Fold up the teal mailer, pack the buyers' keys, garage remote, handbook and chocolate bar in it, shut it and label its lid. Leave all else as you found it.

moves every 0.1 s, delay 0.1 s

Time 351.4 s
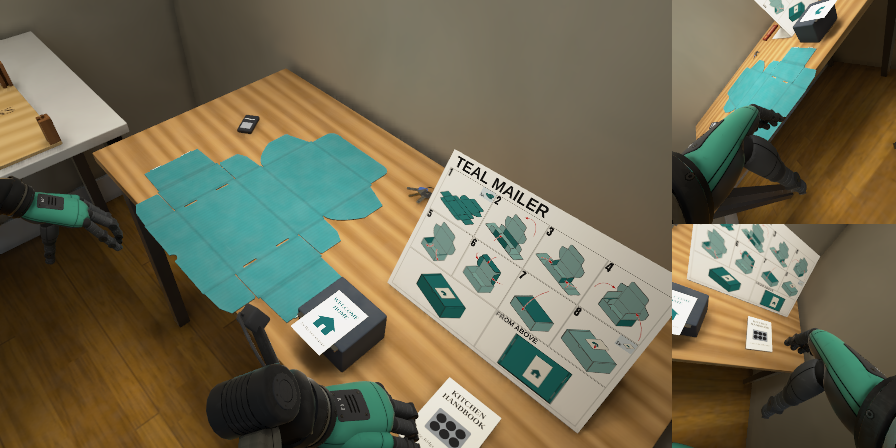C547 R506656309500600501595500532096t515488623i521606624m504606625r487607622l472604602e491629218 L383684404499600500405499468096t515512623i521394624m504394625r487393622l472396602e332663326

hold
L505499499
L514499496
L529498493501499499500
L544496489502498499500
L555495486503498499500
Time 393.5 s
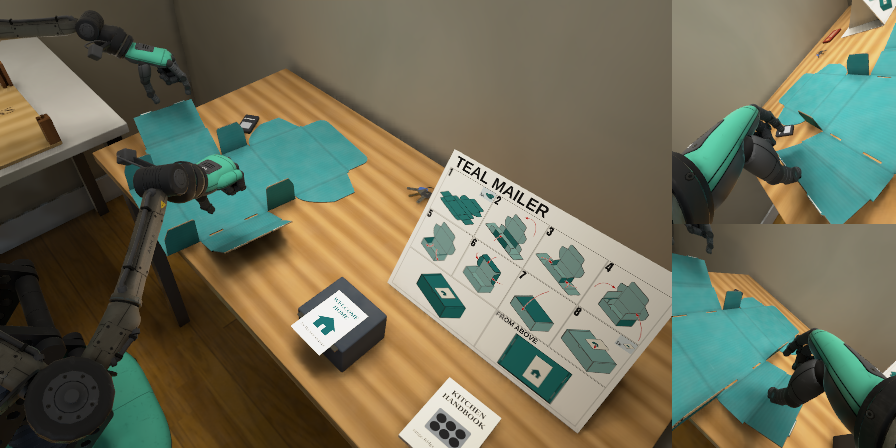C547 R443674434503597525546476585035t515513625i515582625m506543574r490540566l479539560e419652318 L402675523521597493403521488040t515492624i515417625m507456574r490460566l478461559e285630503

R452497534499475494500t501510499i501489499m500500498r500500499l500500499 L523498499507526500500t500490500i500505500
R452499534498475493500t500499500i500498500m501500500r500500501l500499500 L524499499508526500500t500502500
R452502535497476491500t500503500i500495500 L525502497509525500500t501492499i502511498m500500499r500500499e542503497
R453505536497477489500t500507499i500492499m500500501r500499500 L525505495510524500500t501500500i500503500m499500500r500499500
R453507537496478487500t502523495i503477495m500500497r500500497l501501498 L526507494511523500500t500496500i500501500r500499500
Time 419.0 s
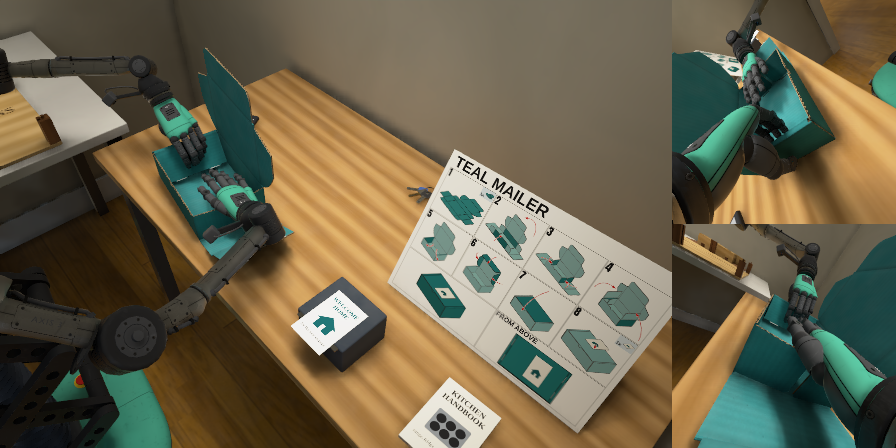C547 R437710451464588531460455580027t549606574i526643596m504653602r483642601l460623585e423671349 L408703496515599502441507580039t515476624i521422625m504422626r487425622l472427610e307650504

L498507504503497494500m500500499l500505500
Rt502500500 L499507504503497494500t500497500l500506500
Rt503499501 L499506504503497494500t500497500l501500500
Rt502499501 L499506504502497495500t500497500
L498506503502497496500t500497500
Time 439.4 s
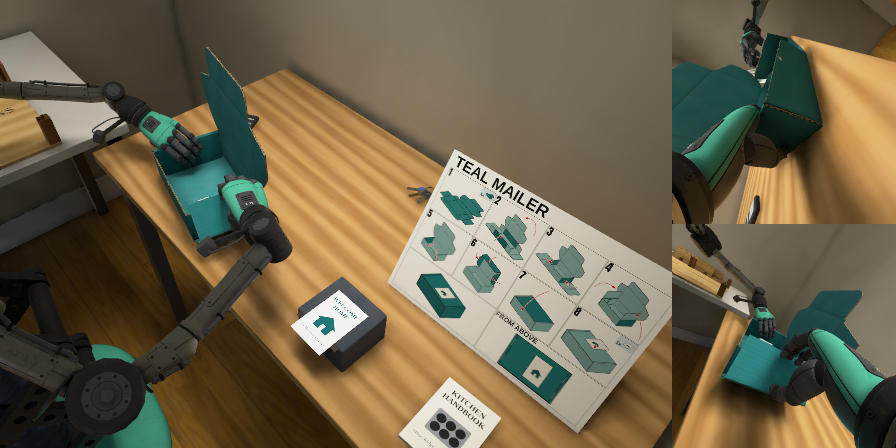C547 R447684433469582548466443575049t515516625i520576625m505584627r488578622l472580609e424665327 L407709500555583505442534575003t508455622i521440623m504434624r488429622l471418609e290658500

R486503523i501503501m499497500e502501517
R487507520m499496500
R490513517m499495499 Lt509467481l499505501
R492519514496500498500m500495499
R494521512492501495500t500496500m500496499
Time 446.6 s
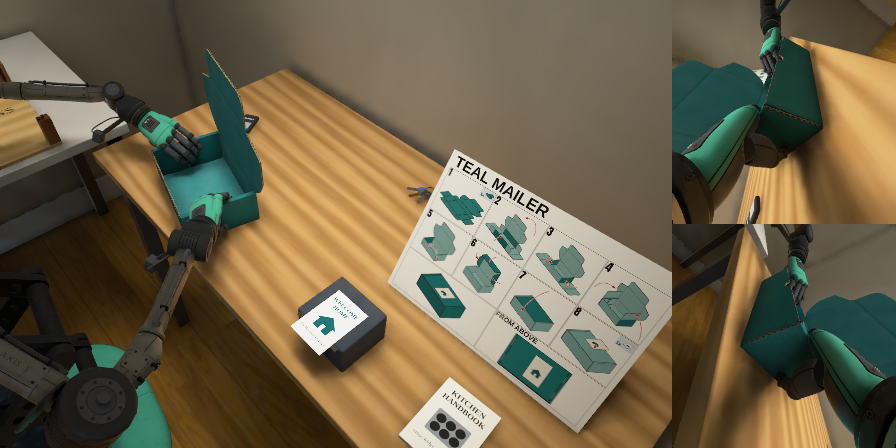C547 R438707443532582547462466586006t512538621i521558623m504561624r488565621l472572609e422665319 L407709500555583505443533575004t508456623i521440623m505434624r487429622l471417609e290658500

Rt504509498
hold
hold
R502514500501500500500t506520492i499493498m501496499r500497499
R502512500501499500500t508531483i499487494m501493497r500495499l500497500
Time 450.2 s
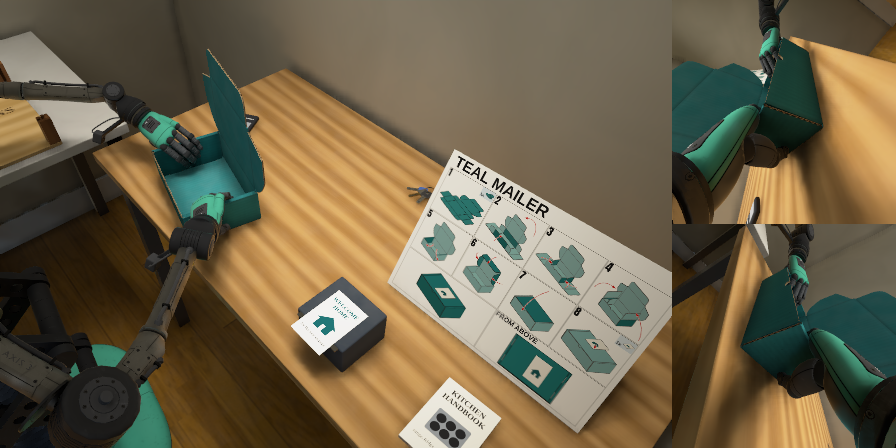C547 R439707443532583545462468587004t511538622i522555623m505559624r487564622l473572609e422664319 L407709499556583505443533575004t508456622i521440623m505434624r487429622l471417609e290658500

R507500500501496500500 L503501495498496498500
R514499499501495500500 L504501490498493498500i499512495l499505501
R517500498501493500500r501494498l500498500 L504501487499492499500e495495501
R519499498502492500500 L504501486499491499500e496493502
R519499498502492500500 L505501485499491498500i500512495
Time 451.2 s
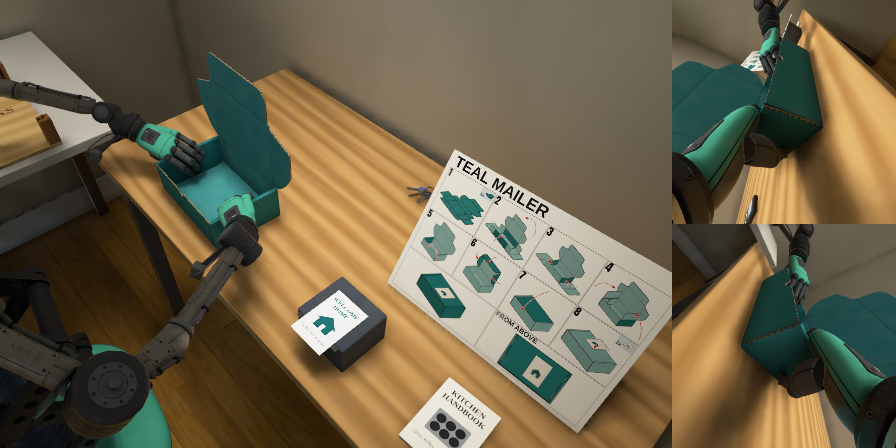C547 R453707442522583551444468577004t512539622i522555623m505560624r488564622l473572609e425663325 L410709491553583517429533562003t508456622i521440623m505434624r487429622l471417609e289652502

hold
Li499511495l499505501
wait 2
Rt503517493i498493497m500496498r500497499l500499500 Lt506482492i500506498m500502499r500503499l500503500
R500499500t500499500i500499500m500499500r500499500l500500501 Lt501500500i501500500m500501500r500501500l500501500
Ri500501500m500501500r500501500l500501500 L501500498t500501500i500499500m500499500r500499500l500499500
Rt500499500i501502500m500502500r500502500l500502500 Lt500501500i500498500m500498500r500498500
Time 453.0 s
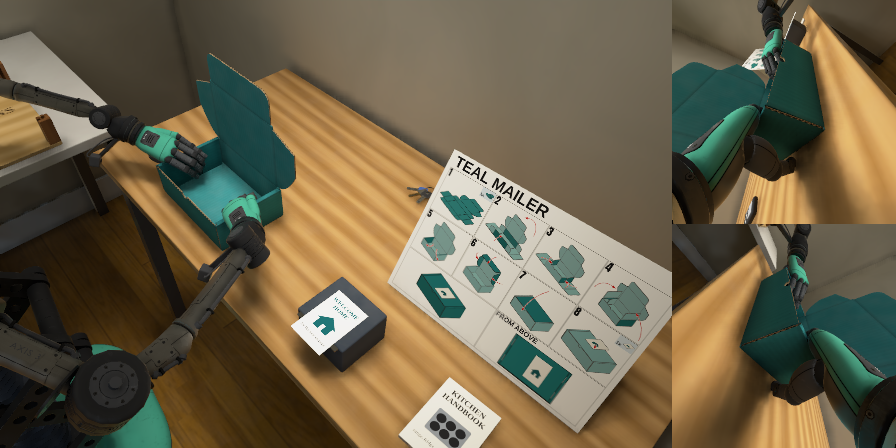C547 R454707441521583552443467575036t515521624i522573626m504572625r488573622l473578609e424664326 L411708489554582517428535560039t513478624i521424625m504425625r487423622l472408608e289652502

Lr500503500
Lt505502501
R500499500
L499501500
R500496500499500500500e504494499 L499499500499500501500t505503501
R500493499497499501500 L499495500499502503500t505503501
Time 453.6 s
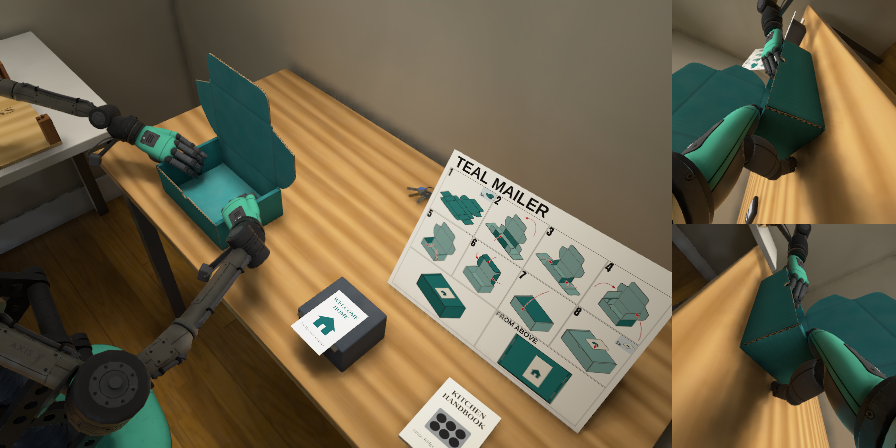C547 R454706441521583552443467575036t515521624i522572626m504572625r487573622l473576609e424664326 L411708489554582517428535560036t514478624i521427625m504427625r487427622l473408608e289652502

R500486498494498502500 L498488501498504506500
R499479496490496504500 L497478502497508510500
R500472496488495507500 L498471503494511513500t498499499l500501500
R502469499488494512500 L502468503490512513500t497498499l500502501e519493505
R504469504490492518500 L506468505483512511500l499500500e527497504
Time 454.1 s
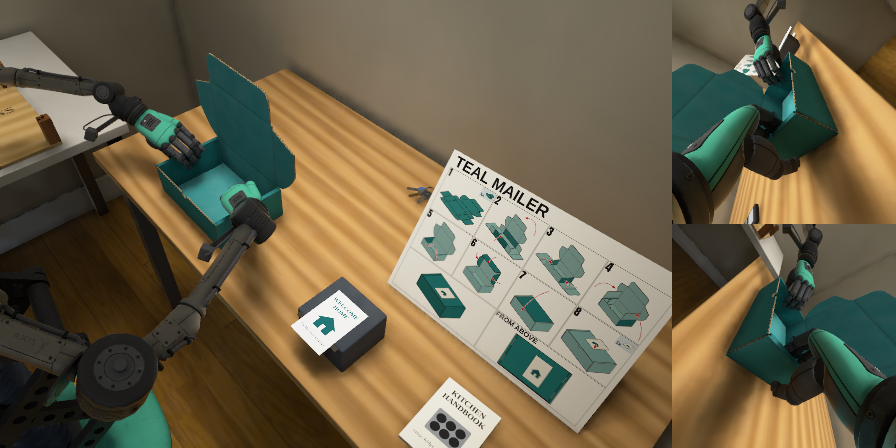C547 R453697440512591541441473576036t515521624i522572626m504572625r487573622l473576609e429658328 L409699489542590506431528566038t518480625i521427625m504427625r487427622l473410609e291649504

R506468511492490524500 L512467506477512510500l499502500
R503472516495491524500 L516471502477510507500t499500500l499500500
R495479519497493518500 L518479494482507505500l500502500
R491491516498496510500 L515490490490504503500l500504500
R492500510 L509500491l500504500
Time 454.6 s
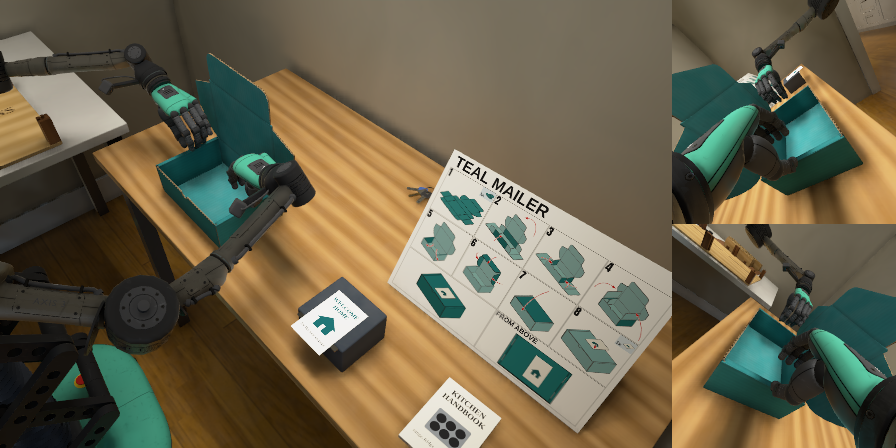C547 R452684446474592530442460571036t515521624i522572626m504572625r487573622l473576609e433652351 L416686487528591468438542566037t515479624i521427625m504427625r487427622l472414609e309651503

R495508505 L504507494l500506500
R498511502 L501512498l500506500
R499512501 L501512499l500506500
R500512500t500499501 L500513500l500505500
R500512499t500496501 L500513500t499506501l500504500
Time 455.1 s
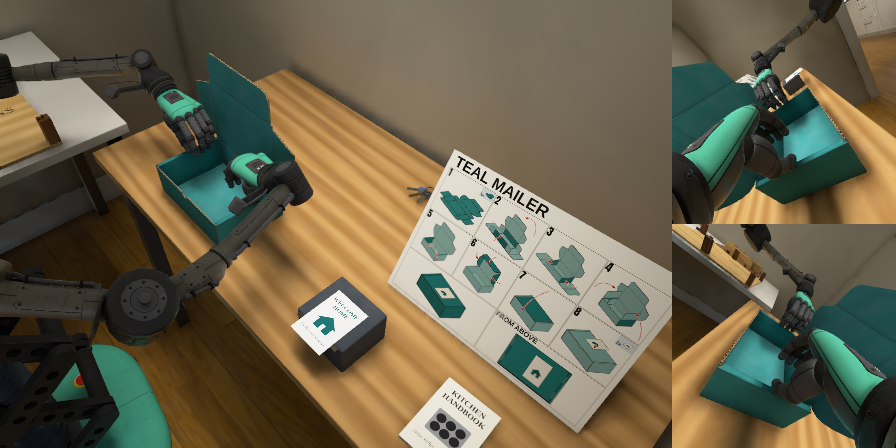C547 R451687448473591530442459571032t515526623i522572626m504572625r487573622l473576609e432654352 L418689485528591468438542566031t515473623i521427625m504427625r487427622l472422609e310652503

R501510499t500493502 L500511501t499509501
Rt500490502 Lt499512502
Rt500487502 L500508501t499515502
R502507500t500485502 Lt499517503
Rt501483502 Lt499519503
Rt501482502 Lt500521503
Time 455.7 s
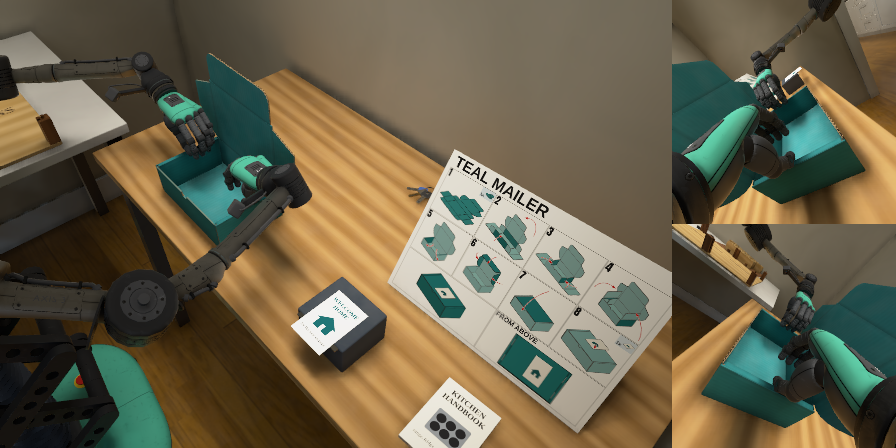C547 R450689448473591530442460570028t515529623i522572626m504572625r487573622l473576609e432654353 L418690485528591468438542566029t515471623i521427625m504427625r487427622l472425609e311653502

Rt501481502 L500509502t500522502
R502509499t501480502 L500511502t500523502
R503510499t501478502 L499512503t500523501
R503511499t501477501 Lt500525501
Rt501476501 L499512503t500526501
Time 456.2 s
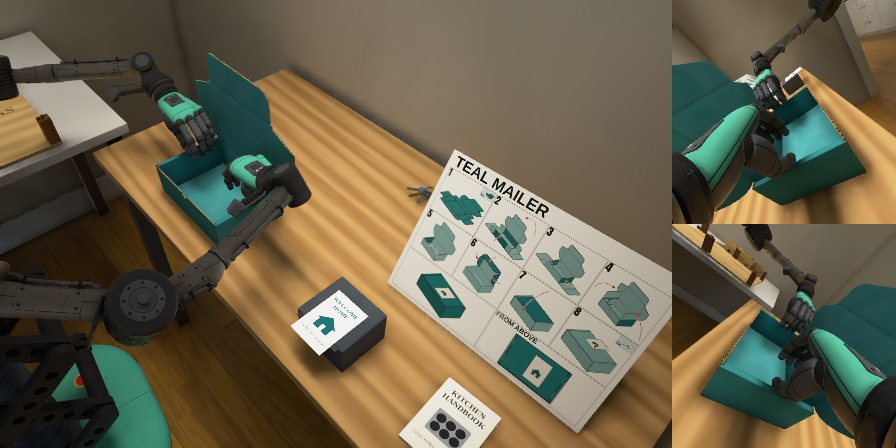C547 R450689448473591531442459570030t515527624i522572626m504572625r487573622l473576609e432654353 L418690485528591468438542566030t515472623i521427625m504427625r487427622l472425609e311653502

R503511498t500475501 Lt500528501
Rt500474501 Lt500529501
Rt500474501 Lt500530500
Rt501473500 L499513504t500531500
R504513498t501472500 L499514504t501532500
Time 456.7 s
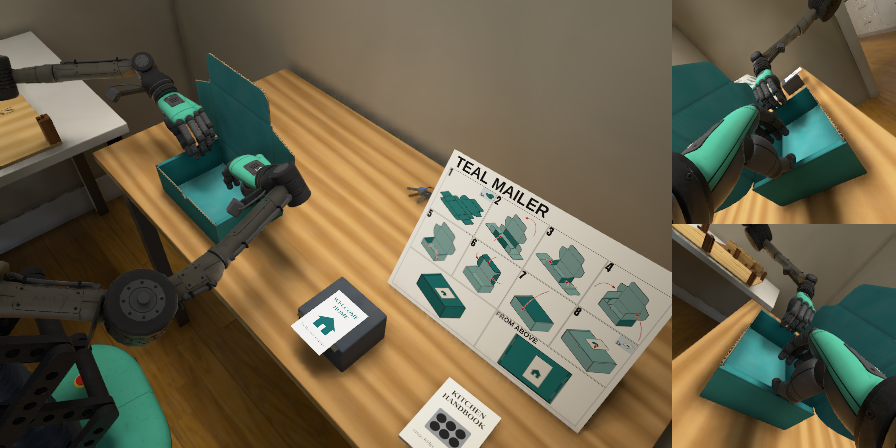C547 R450688448474591531441460570032t515526624i522572626m504572625r487573622l473576609e432654353 L418690484528591468438543566031t515473623i521427625m504427625r487427622l472425609e311653502

R504514497t501471500 L499515504t501533500
Lt501534500
Rt501470500 L498516505t501534499
Rt502469500 Lt501534499
Rt502468499
Lt502533499
Rt503467499 L498516505t502532499
R506513497 L498514505t502531499
R506510497t503468499e501499497 L498510505t503529500
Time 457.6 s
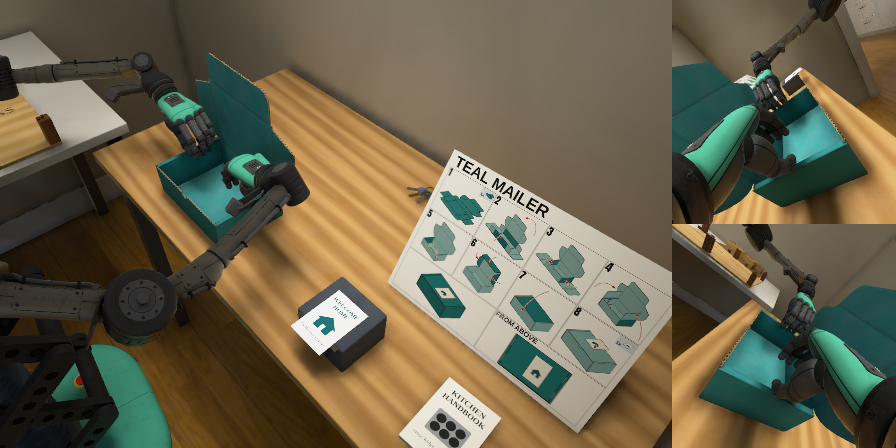C547 R449688449474591531441460570033t514524624i522572626m504572625r487573622l473576609e431655353 L418689484529591469438543566033t515474623i521427625m504427625r487427622l472425609e311653502

R506503496t503470499 L498504505
R506496495t503471499 L497496506t503527500
R509486491t502474499 L494487508t503525500
R510479486t501477499 L490479511t502521499e490487505
R513475474498501498500t499478499 L482476516502499502500t500521500
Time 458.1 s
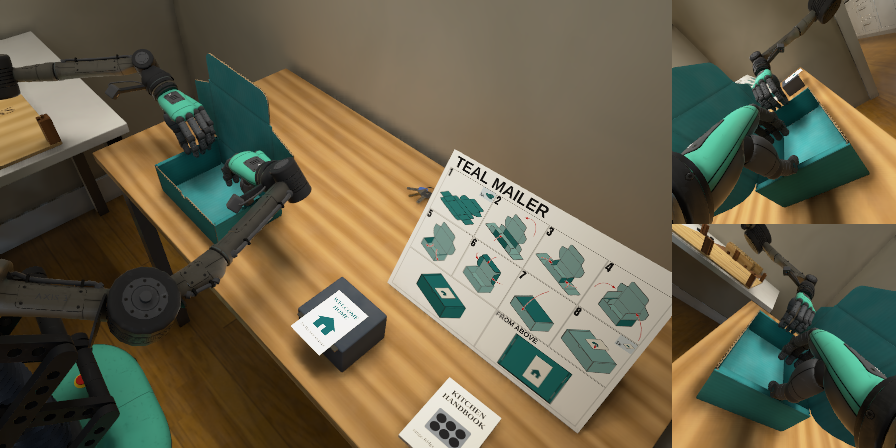C547 R450684448472591531442459570036t519521625i522572626m504572625r487573622l473576609e433652351 L418686485528590467438543566034t519476623i521427625m504427625r487427622l472425609e310651503

R515479460496501496500t498477499 L474479519505500504500t499523500
R507486454495500496500t497510500 L472487511507501506500t497493501
R504494447494500495500t497519501 L472494510508500508500t496484501
R502499443493500494500t498518501e497489451 L471499508509500509500t497484501
R501499442492499494500t499510500e495487453 L470500507509500508500
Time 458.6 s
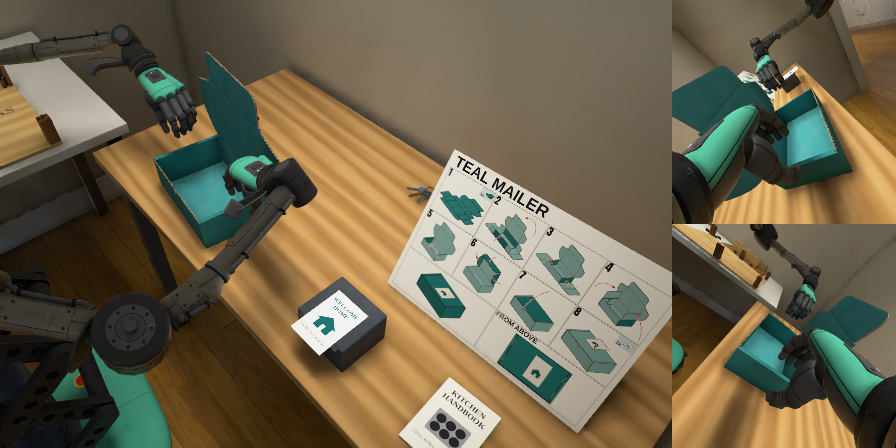C547 R455677429479594525440467573047t516511625i522572626m504572625r487573622l473576609e434649336 L406679492521595475435533569046t516488624i521427625m504427625r487427622l472425609e302644506

R501499442492499494500e492486455 L470500507509500508500
R500500442492500494500e489487456 L470501508509500509500
R501500444493500494500t500501500e486485458 L472500508509500508500
R501500448493500495500 L474500506509500508500
R501500459494499496500 L479500505507500506500
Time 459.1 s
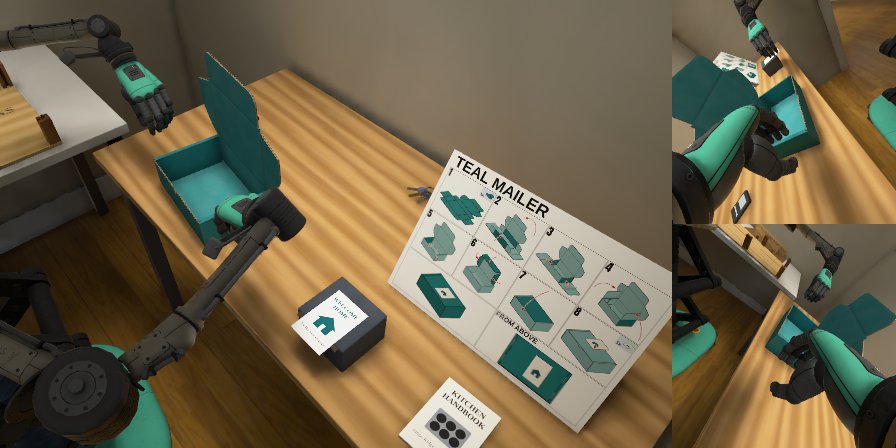C547 R455677400490599512438484576037t515520625i522572626m504572625r487573622l473576609e429642312 L391679496508599491432512572038t515480624i521427625m504427625r487427622l472425609e292639506

R500500472496499497500 L486501503504501505500
R500500486 L493501502
R501500495499500500500
hold
hold
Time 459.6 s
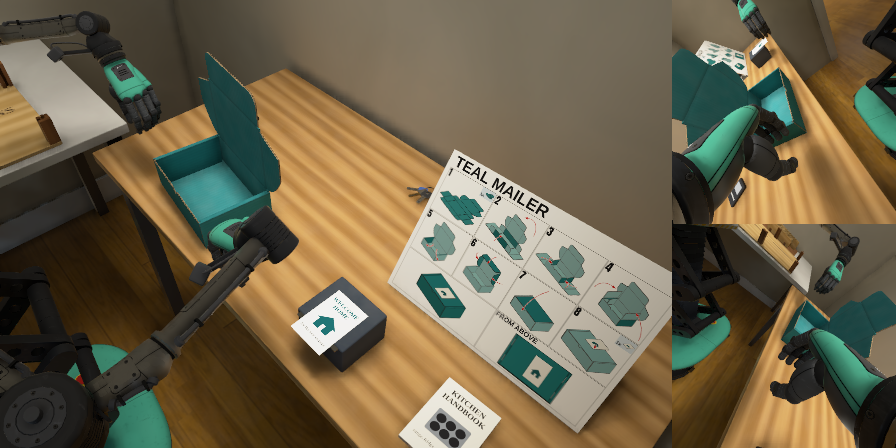C547 R456677387494600507436491577037t515521625i522572626m504572625r487573622l473576609e425638304 L384679498501600498432502573038t515479624i521427625m504427625r487427622l472425609e288636506

hold
hold
hold
R499500499
hold
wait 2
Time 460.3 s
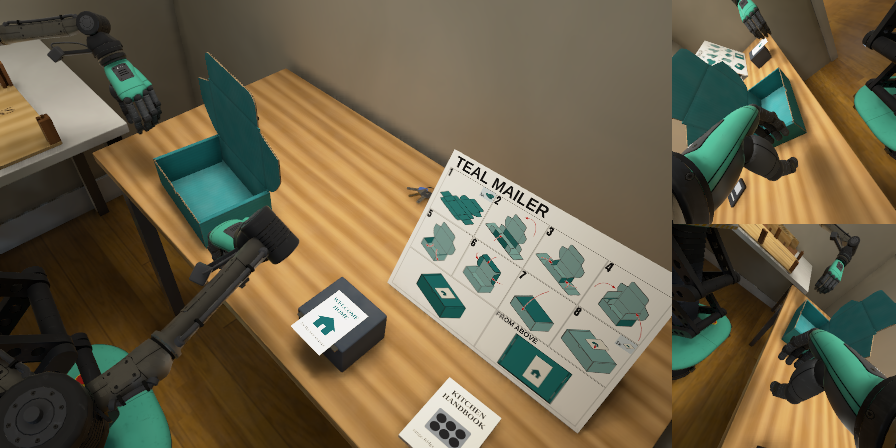C547 R455677387494600506436491577037t515521625i522572626m504572625r487573622l473576609e425638304 L384679498501600498432502573038t515479624i521427625m504427625r487427622l472425609e288636506

R499500508501501501500
R498501518502501502500
R495502532504502504500
R493502543506503505500
R492502551508503506500
R492502554508503506500e511513531
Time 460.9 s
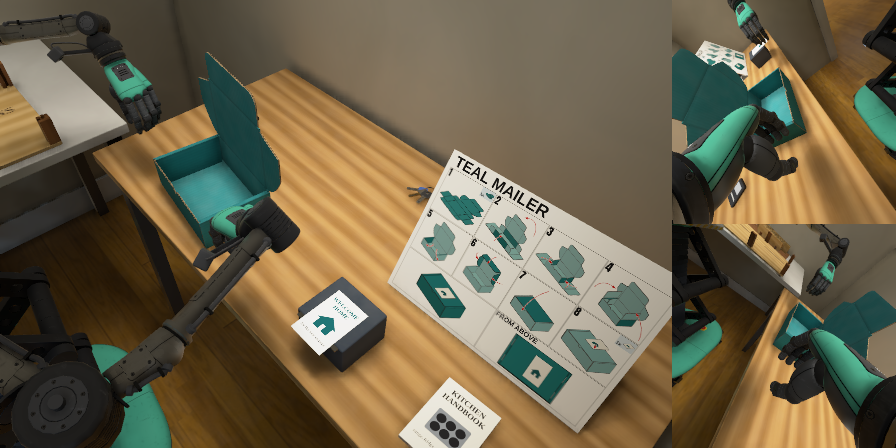C547 R454677398489599512439484578037t515521625i522572626m504572625r487573622l473576609e428642310 L384679498501600498432502573038t515479624i521427625m504427625r487427622l472425609e288636506

R491502556508504506500e509512532
R491502556509504505500e507513532
R491503555509504505500e505514533
R491504553508503505500
R490506547506503505500
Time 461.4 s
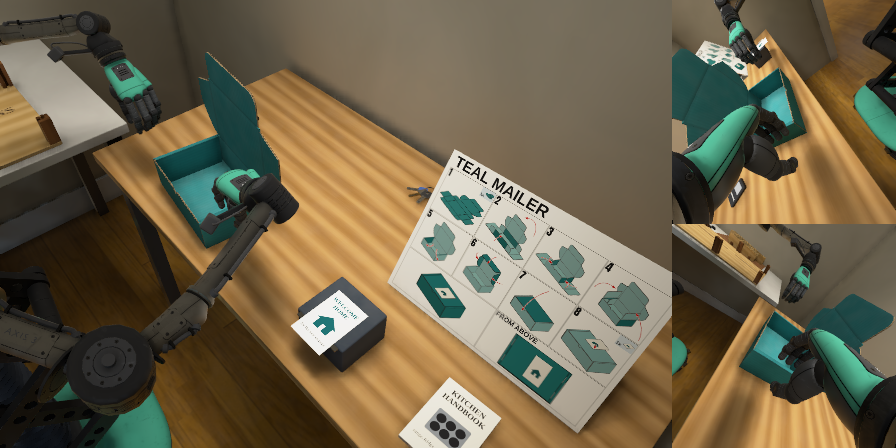C547 R449679426480595526446467578037t515521625i522572626m504572625r487573622l473576609e432648327 L384679498501600498432502573038t515479624i521427625m504427625r487427622l472425609e288636506

R488509540505502503500
R488512528503502501500
R489513519
R493511509
R497507504
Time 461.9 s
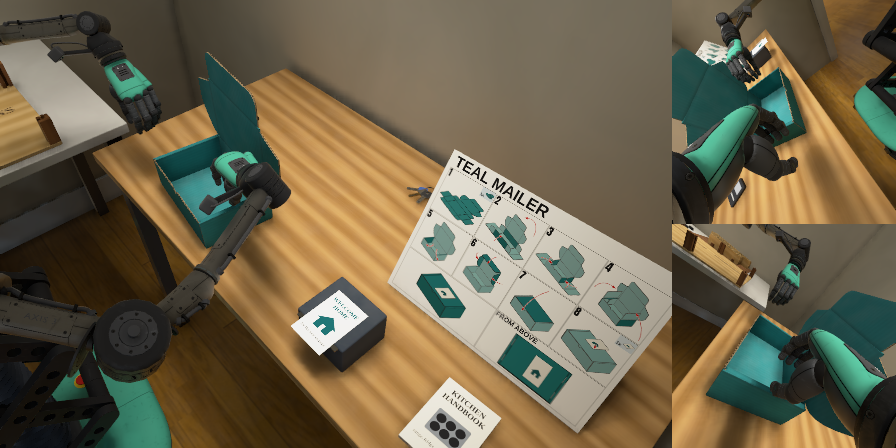C547 R444683445477591533451460577037t515521625i522572626m504572625r487573622l473576609e432654339 L384679498501600498432502573038t515479624i521427625m504427625r487427622l472425609e288636506

R499503501
hold
hold
hold
R500502500
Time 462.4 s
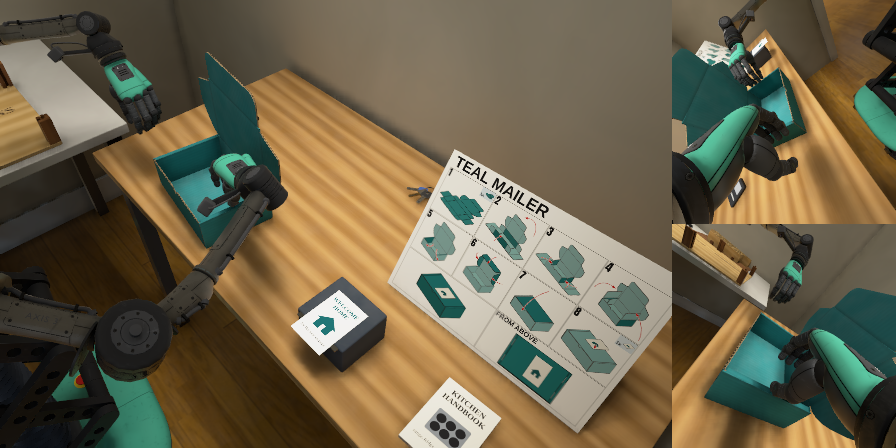C547 R443685446477591533451460577037t515521625i522572626m504572625r487573622l473576609e432655340 L384679498501600498432502573038t515479624i521427625m504427625r487427622l472425609e288636506

R500504500
R499508500
R499511500
R499515501t500499500
R498518502t500497500
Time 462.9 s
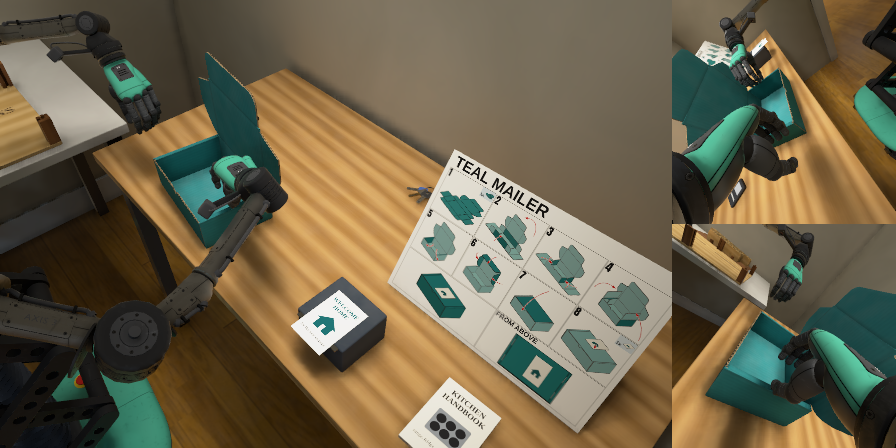C547 R444686446477591534451460577033t515524624i522572626m504572625r487573622l473576609e431656340 L384679497501600498432502573038t515479624i521427625m504427625r487427622l472425609e288636506

R497518502
R498516502t499490502
Rt499487503
Rt499484504
Rt499482504
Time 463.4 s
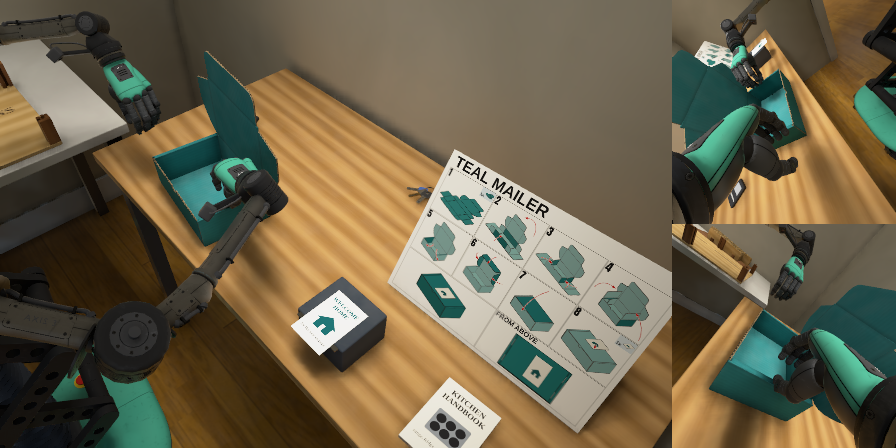C547 R444688446478592533451460577027t516531622i522572626m504572625r487573622l473576609e431656340 L384679497501600498432502573038t515479624i521427625m504427625r487427622l472425609e288636506

Rt499480504
Rt498479504
Rt498478503
Rt498477503
Rt498476502
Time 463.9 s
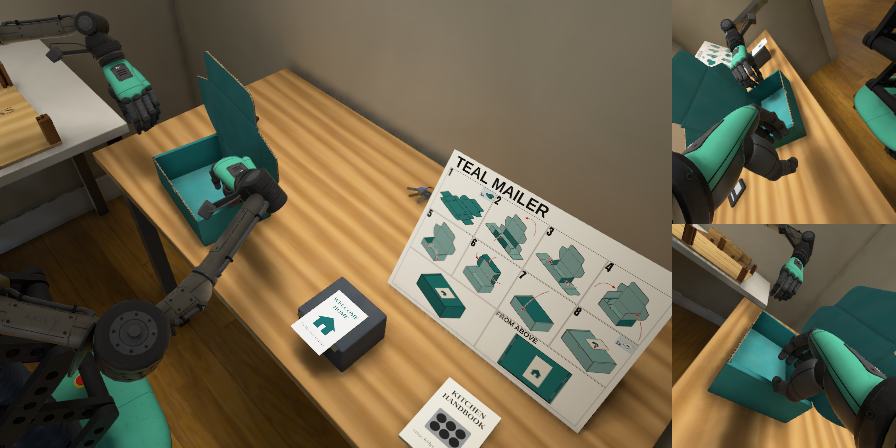C547 R443687446478592534450460577029t516528623i522572626m504572625r487573622l473576609e431656340 L384679497501600498432502573038t515479624i521427625m504427625r487427622l472425609e288636506

Rt498474502
Rt498473502
Rt498472502
Rt498472501
Rt498472501
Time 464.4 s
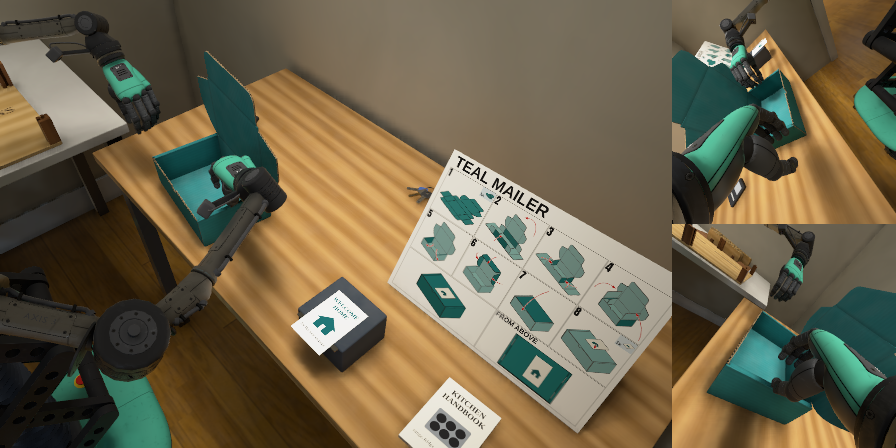C547 R443687447478591534450460577031t515526624i522572626m504572625r487573622l473576609e431656341 L384679498501600498432502573038t515479624i521427625m504427625r487427622l472425609e288636506

Rt498471500
R501516499e499502499
R501511499t498470500
R501506499t499470499
R501501499t499471499
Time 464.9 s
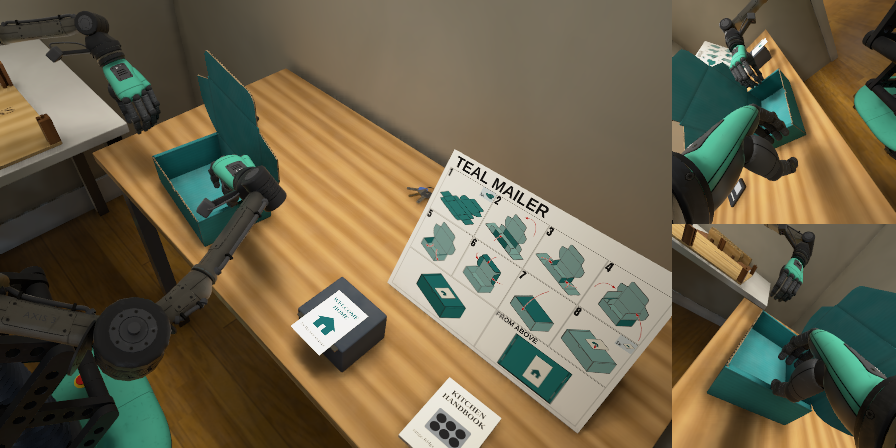C547 R443686447477592533450460577035t515522625i522572626m504572625r487573622l473576609e432655340 L384679498501600498432502573038t515479624i521427625m504427625r487427622l472425609e288636506

R501500499t499475498
R499502500t499484499
R498505502t499496499
R498509502t500506500
R499515501t500512501
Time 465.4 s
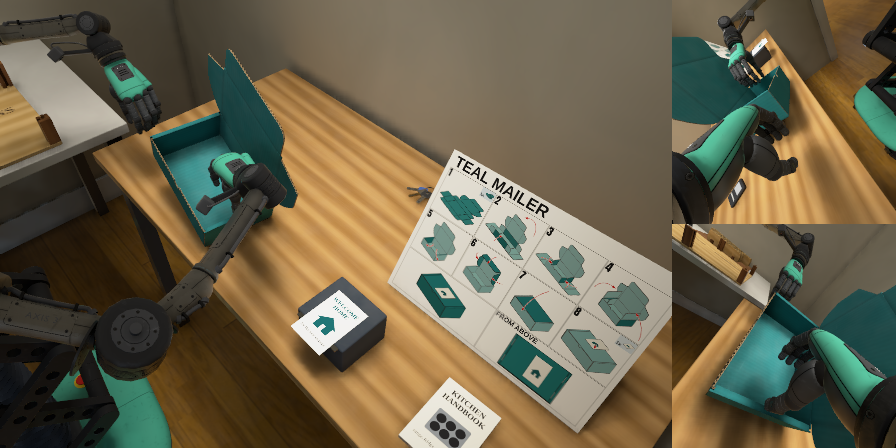C547 R443685447477592533450460577060t514497624i522572626m504572625r487573622l473576609e432655340 L384679498501600498432502573038t515479624i521427625m504427625r487427622l472425609e288636506

R499520501t500515501
R499523501t501514500
R500521501t501505500
R501516500
Rt500490503
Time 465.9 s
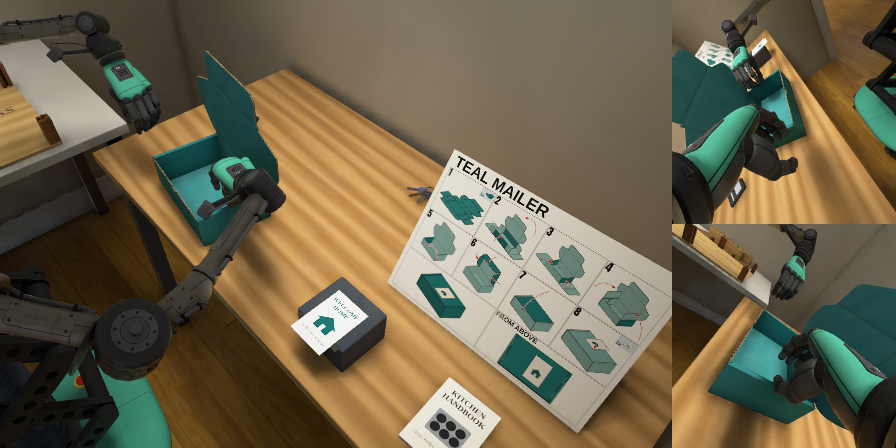C547 R443688447478592533450460577026t516531621i522572626m504572625r487573622l473576609e431656341 L384679498501600498432502573038t515479624i521427625m504427625r487427622l472425609e288636506

R499511499t499487504
Rt499485504
Rt499483504
Rt500480504
R500508500t500478504
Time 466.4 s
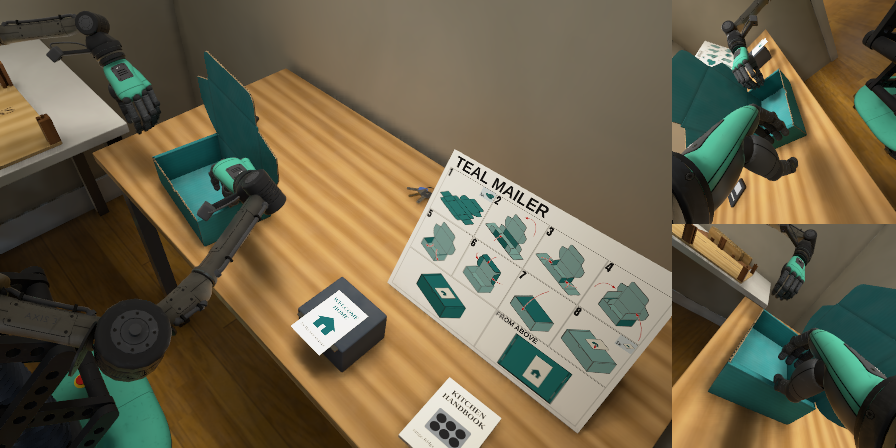C547 R442688447477591533450460577025t516532622i522572626m504572625r487573622l473576609e431656341 L384679498501600498432502573038t515479624i521427625m504427625r487427622l472425609e288636506

R500505499t500477503
R501500499t500476502
R502493498t500477501
R502485494499500500500t500481501
R503478488498500499500e505487489
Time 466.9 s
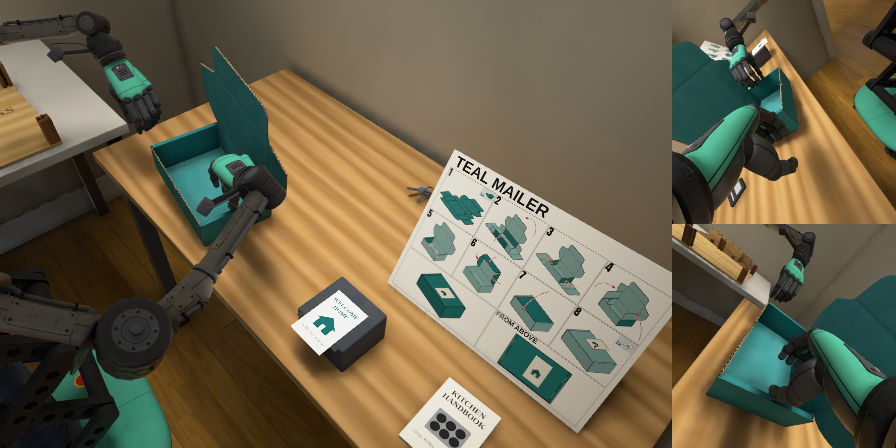C547 R443685446477592532450460577050t515508625i522572626m504572625r487573622l473576609e432655340 L384679498501600498432502573038t515479624i521427625m504427625r487427622l472425609e288636506

R505476475496500497500t500509500e505482480
R507481462492500494500t500514500e504480472
R508486452489500492500t500514500
R508491447487500492500
R508492446487500492500
